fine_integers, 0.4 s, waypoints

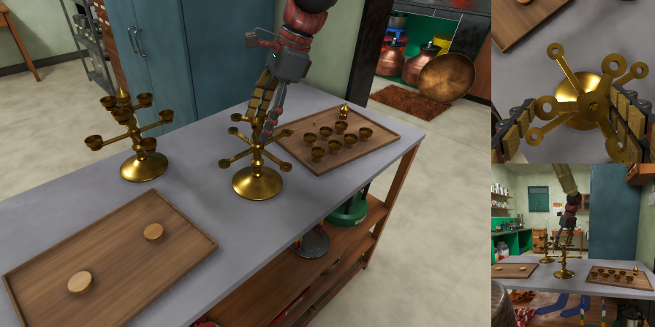R 667 -168 1002, 19 28 -94, 84 -54 0, 85. Camera 260 232 1348, 59 -51 -63, -67 -74 -2
66740,-16770,100159,-25870,-14091,-4553,8495

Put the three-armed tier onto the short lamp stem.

66726,-16805,99739,-25874,-14076,-4544,7568
